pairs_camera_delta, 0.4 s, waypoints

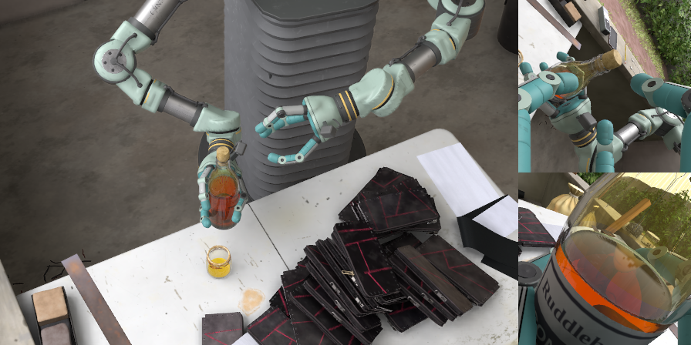R -88 85 1654, -3 79 -61, -100 -4 -1, 58, tips 0 -39 153, 29 20 147, -30 20 148. L 18 -66 1567, -92 38 9, -30 -54 -79, 56, tips 0 36 146, 31 -18 147, -31 -18 147. Camera 1491, 3 -61 -79

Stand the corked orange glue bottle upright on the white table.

R: position x=-1 y=+1 z=+2 rotation rx=+0.0 ry=-0.2 rz=+0.1 grip=-15 thumb thumb_x=+0 thumb_y=+19 thumb_z=-2 index index_x=-8 index_y=-11 index_z=-1 middle middle_x=+9 middle_y=-11 middle_z=-1 | L: position x=+2 y=-1 z=+1 rotation rx=+0.0 ry=+0.1 rz=+0.2 grip=+1 thumb thumb_x=+0 thumb_y=-1 thumb_z=+0 index index_x=+0 index_y=+0 index_z=+0 middle middle_x=-1 middle_y=+0 middle_z=+0
